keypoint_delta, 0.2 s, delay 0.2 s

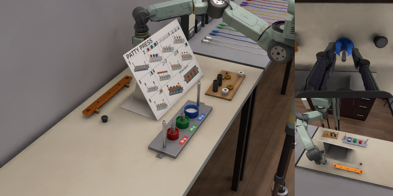R -56 848 1551, 0 100 0, 52 0 86, 35. Base. Camera 1756, -2 56 83, 100 4 0

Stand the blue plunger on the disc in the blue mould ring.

R500500500512500521488500479 B500500500
